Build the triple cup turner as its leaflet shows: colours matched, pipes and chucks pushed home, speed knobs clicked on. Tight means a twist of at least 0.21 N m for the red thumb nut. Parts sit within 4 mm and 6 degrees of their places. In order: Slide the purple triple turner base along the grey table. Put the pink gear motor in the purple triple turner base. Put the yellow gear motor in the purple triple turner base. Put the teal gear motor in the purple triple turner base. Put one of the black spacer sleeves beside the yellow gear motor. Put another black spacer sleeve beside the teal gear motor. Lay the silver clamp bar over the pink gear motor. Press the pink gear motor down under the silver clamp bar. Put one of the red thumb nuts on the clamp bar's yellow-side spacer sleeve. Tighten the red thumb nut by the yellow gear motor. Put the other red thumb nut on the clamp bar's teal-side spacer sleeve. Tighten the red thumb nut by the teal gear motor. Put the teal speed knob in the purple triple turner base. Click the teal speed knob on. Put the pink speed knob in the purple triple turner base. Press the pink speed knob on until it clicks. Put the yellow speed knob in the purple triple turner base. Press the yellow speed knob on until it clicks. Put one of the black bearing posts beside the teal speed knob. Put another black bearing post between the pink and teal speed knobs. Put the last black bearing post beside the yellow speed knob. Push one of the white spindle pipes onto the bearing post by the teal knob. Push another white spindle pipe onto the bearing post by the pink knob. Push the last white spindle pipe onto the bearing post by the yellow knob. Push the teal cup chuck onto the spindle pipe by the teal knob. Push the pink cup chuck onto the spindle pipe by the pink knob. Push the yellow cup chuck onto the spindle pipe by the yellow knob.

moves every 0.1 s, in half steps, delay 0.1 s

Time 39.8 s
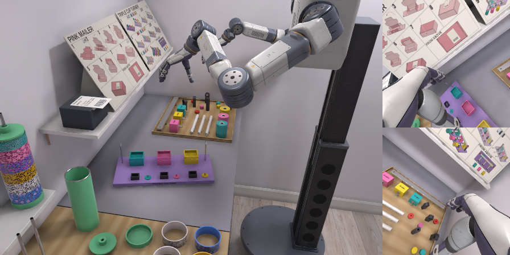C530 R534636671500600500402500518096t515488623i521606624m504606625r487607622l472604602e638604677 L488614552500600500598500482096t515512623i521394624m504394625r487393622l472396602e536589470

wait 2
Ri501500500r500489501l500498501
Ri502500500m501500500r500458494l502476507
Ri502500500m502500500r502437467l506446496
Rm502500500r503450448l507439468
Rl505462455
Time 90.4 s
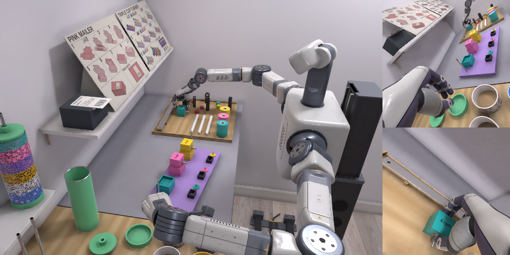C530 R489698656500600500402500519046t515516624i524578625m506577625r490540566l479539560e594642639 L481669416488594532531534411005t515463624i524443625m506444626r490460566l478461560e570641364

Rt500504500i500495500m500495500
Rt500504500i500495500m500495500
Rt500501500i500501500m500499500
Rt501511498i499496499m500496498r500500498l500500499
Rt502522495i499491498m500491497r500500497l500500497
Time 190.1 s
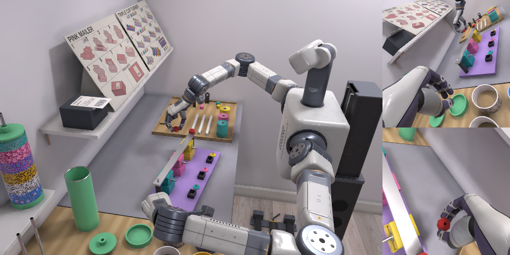C530 R484677554500600501404500472021t515529624i523566625m506565625r490543556l478542551e560622621 L481669416488594532531534411005t515463624i524443625m506444626r490460566l478461560e570641364

R476492351498476501500e416490414
R477492348498476501500e419492404
R478494350498478501500e425496399
R478492350500476500500e430496389
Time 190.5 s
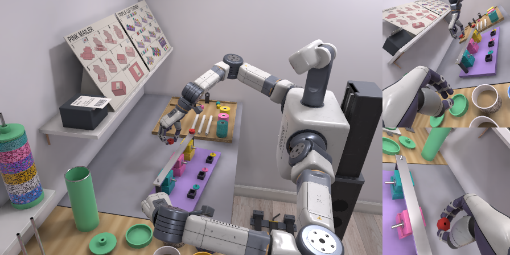C530 R480676525500600500409500458021t515529624i523566625m506565625r490543556l478542551e545620603 L481669416489594532531534411005t515463624i524443625m506444626r490460566l478461560e570641364

R477492348500476500500e437502386
R476492351500476500500e445504379
R476494351498478501500e454510377
R479494364498480501500e464508380
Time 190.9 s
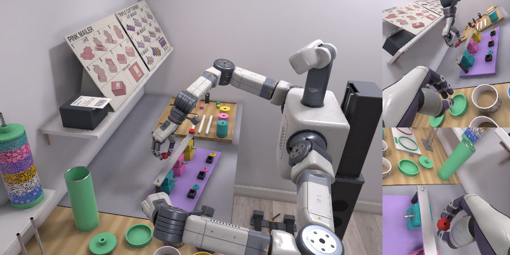C530 R476674497500600501417501444021t515529624i523566625m506565625r490543556l478542551e534621581 L481669416489594532531534411005t515463624i524443625m506444626r490460566l478461560e570641364

R483496382498482501500
R488506419498488501500
R492518455498492501500
R496518485
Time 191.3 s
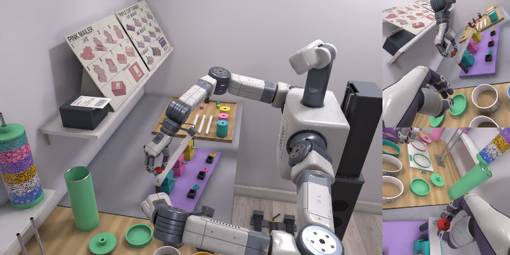C530 R473674477500600500423500436021t515529624i523566625m506565625r490543556l478542551e530624565 L481669416488594532531534411005t515463624i524443625m506444626r490460566l478461560e570641364

R497508497
hold
hold
R504504502498500501500
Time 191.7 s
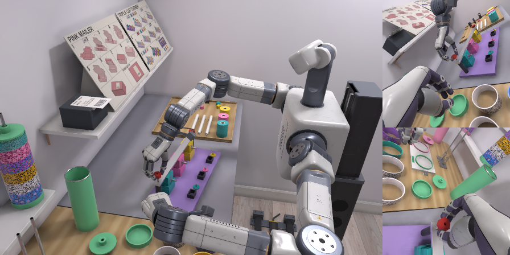C530 R472676476500600500424500435021t515529624i523566625m506565625r490543556l478542551e530624565 L481669416488594532531534411005t515463624i524443625m506444626r490460566l478461560e570641364

R505506503
R504510505498500501500
R501514502
R500520500
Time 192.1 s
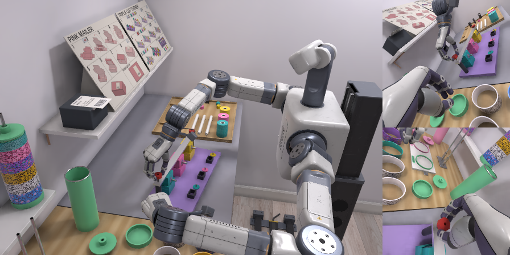C530 R473677476499600499424499435021t515529624i523566625m506565625r490543556l478542551e530625566 L481669416488594532531534411005t515463624i524443625m506444626r490460566l478461560e570641364

R500522500
R500514500
R500506500
hold
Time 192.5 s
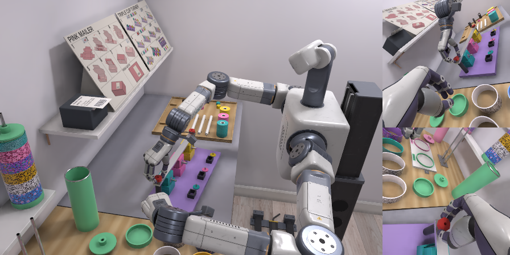C530 R473680476499600499424498435021t515529624i523566625m506565625r490543556l478542551e530627566 L481669416488594532531534411005t515463624i524443625m506444626r490460566l478461560e570641364

hold
R500500500t501512497i500493499m500494498
R500498497t500504499i500498499m500498499
R502498490t500499500i500501500m500501500
R507498484t500497500i499503500m500503500e499508493
R526498484t500497500i500504500m500504500e498514501
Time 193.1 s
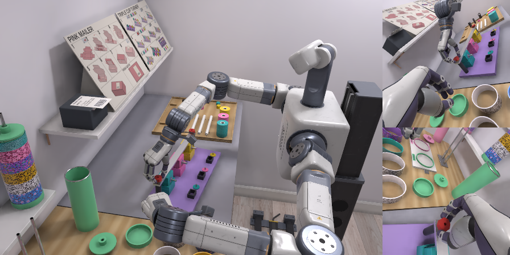C530 R473680476499600499424499435024t514527624i524567625m506566625r490543556l478542551e530627565 L481669416488594532531534411005t515463624i524443625m506444626r490460566l478461560e570641364

R537500495i500502500
R507500531t501499500
R466500556
R441500538m500493498
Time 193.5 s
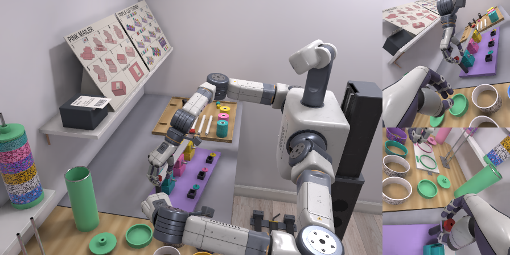C530 R476680476499600499424498434033t515525624i524570625m507577627r490543556l478542551e530629569 L481669416488594532531534411005t515463624i524443625m506444626r490460566l478461560e570641364

R444502502m499492498
R489502452i498494499m500498500
R534500434t500499500i500499500m500501501r500500503l501498502
R561498461r500499504l501498503e501484494
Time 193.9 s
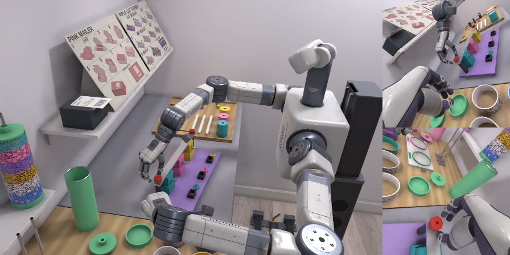C530 R469680476499600499424499435032t511522624i523569625m506569625r490543556l478542551e529630563 L481669416489594532531534411005t515463624i524443625m506444626r490460566l478461560e570641364

R557498500t507505500m500501500l501498503e505482532
R506500552t503504500i500501500l500499502e506492552
R463502569t501501500r500500502l501499502e506504545
R437502544l500500502
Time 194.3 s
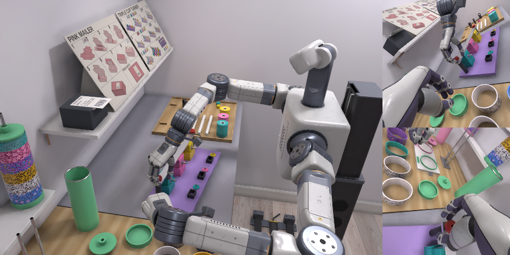C530 R476680476499600499425498434034t515524624i524570625m507576627r490541560l478539555e530629569 L481669416488594532531534411005t515463624i524443625m506444626r490460566l478461560e570641364

R444504502m499493499r500500502
R489500452i499495500m500498500r500500502l500500502
R535500432i500499500m500500499r500500502
R561500461m500501500r500500502l501500502e500506500
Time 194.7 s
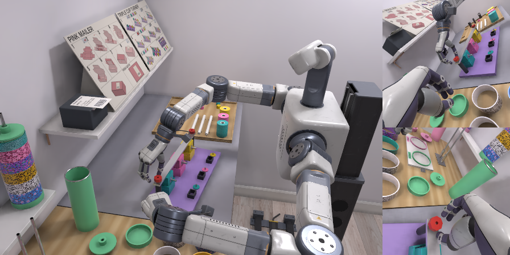C530 R469680476499600499424499435034t511521624i523570626m506569625r490541563l478539557e529630563 L481669416489594532531534411005t515463624i524443625m506444626r490460566l478461560e570642364

R558500501e502512534
R509500552t503504500r500499501l500500501
R463500569t500501500r500499501l500500501
R436502542
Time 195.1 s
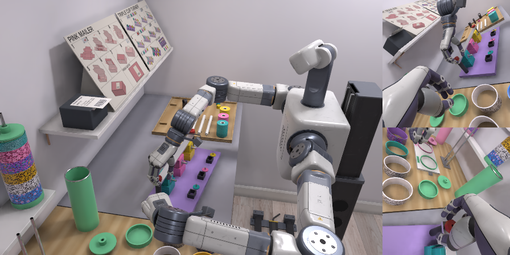C530 R476680476499600499424498434035t516523625i524570625m507577627r490541565l478539559e530632569 L481669416488594532532534411005t515463624i524443625m506444626r490460566l478461560e570641364

R443504500m499492498r500499501
R491500451i499495499m500498499
R535498432i500499500r500500501
R561498461m500501500e502484499
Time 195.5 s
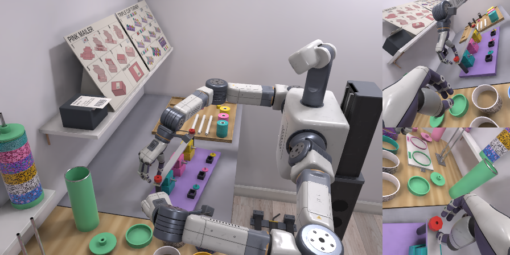C530 R469680476499600499424499435034t511521625i524570625m506570625r490540566l478539559e529633563 L481669416489594532531534411005t515463624i524443625m506444626r490460566l478461560e570641364

R557500503t507506499e505484535
R508500553t503504499
R463500569t501501500
R436502542
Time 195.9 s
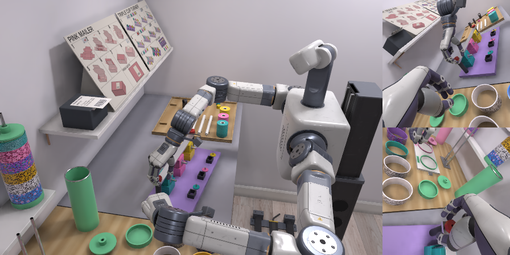C530 R476680476499600499425498434035t515524624i524570625m507577626r490540566l478539559e530632569 L481669416488594532531534411005t515463624i524443625m506444626r490460566l478461560e570641364

R446504500m499493499
R491502451i498495499m500498500
R535498432i499499500
R561498461m500501500e502484499
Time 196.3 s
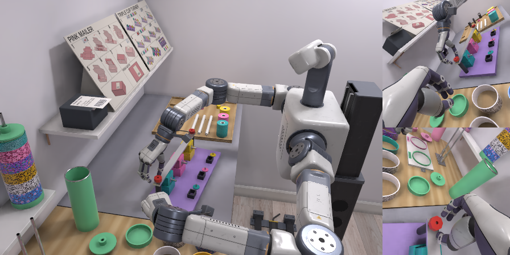C530 R469681476499600499424499435034t511521624i523570625m506570625r490540566l478539559e529633563 L481669416489594532531534411005t515463624i524443625m506444626r490460566l478461560e570641364

R557500503e505484535
R509502552
R463502569
R436502542m500496499
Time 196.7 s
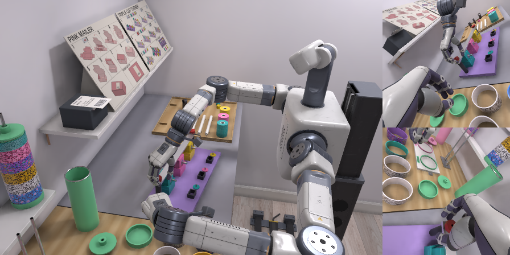C530 R476680476499600499425498434035t515523624i523570626m507577627r490540566l478539559e530632569 L481669416488594532531534411005t515463624i524443625m506444626r490460566l478461560e570641364

R444502502i500497499m499492498
R491500451i500495499m500498500
R535500432i500499500
R561500461e502486499
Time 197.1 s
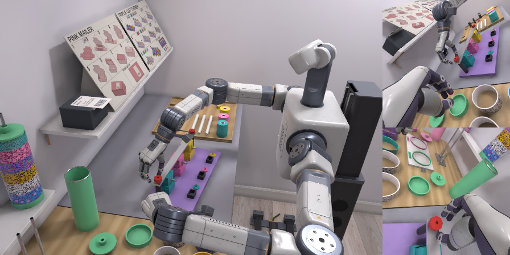C530 R469680476499600499424499435034t511521624i524570625m506570625r490540566l478539559e529633563 L481669416489594532531534411005t515463624i524443625m506444626r490460566l478461560e570641364

R557500503e505484535
R509500552
R463500569
R437502544
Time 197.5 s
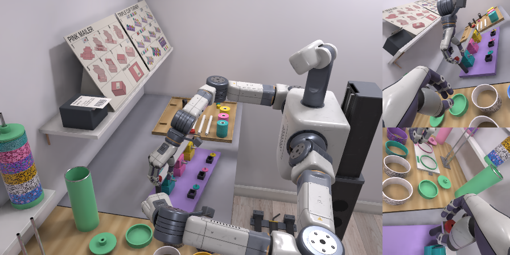C530 R476680476499600499425498434035t515523624i524570626m507577627r490540566l478539559e530632569 L481669416488594532531534411005t515463624i524443625m506444626r490460566l478461560e570641364

R444504502m499493498
R491502451i499495499
R534500431i500499500m500500499e497488456
R559498459m500501500
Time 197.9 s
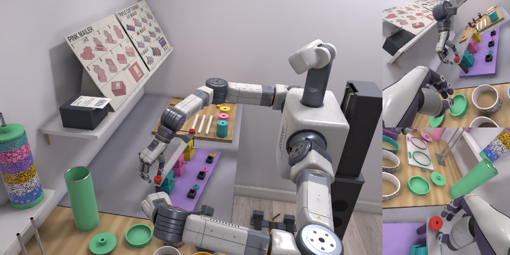C530 R469681476499600499424499435034t512521625i524570625m506570625r490540566l478539559e529633563 L481669416489594532531534411005t515463624i524443625m506444626r490460566l478461560e570641364

R555498501
R508500553
R463502569
R439502542
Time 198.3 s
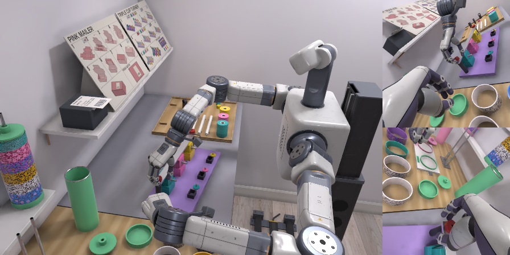C530 R476680476499600499424498434035t515523624i524570626m507577626r490540566l478539559e530632569 L481669416488594532531534411005t515463624i524443625m506444626r490460566l478461560e570641364

R446504500i499497499m499493499
R491500451i499495499m500498500
R535500432i500499500e496488454
R559500462e502484499
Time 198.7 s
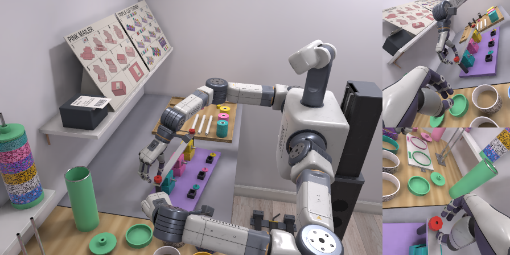C530 R469681476499600499424499435034t511521625i524570625m506570625r490540566l478539559e529633563 L481669416489594532531534411005t515463624i524443625m506444626r490460566l478461560e570641364

R555500501e505488535
R509500552e507494556
R465500568
R437502544
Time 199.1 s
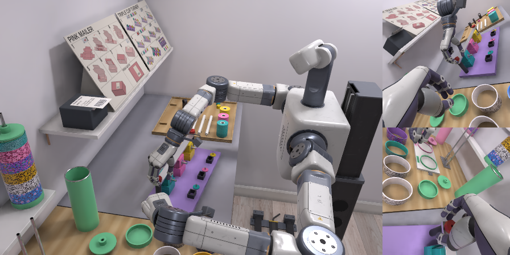C530 R476680476499600499425498434035t515523624i524570626m507577627r490540566l478539559e530631569 L481669416488594532532534411005t515463624i524443625m506444626r490460566l478461560e570641364

R443504500m499492498
R491502451i498495499m500498500
R532500432i499499500
R540498464m500501500
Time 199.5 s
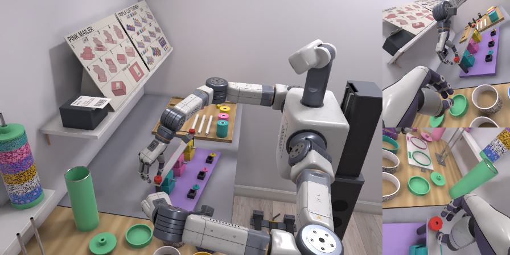C530 R469681476499600499424499435034t511521624i523570626m506569625r490540566l478539559e529632563 L481669416489594532531534411005t515463624i524443625m506444626r490460566l478461560e570641364

R525500502
R498500530t504506500
R493502526t501501500
R495500512
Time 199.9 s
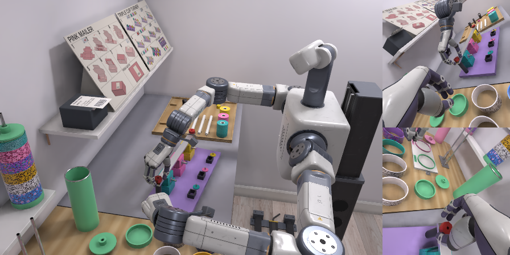C530 R473681475499600499424499435031t516524625i523570626m506570625r490540566l478539559e529632566 L481669416488594532531534411005t515463624i524443625m506444626r490460566l478461560e570641364

Rt499499500
hold
hold
hold
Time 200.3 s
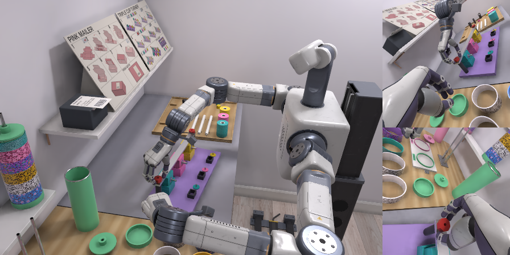C530 R473681476499600499424499435032t515523625i523570626m506570625r490540566l478539559e529632566 L481669416488594532531534411005t515463624i524443625m506444626r490460566l478461560e570641364

hold
R500500497e500492497
R502500490
R507500486
R524500488
